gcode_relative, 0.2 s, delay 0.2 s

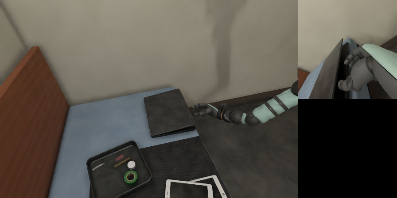R 382 5 44, 89 41 -18, 38 -91 -19, 48, tips 15 15 125, 23 76 125, 5 79 125, -11 40 66, -27 38 60. Base. Camera 246 802 828, 38 -66 -65, -90 -42 -9

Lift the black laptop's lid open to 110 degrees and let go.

G91 G1 X3.3 Y-3.9 Z-3.3 A-4.4 B0.1 C0.9 S34.0
M100 (thumb) 0.0 2.2 0.0
M100 (index) -0.3 -3.2 0.0
M100 (middle) 0.0 -3.4 0.0
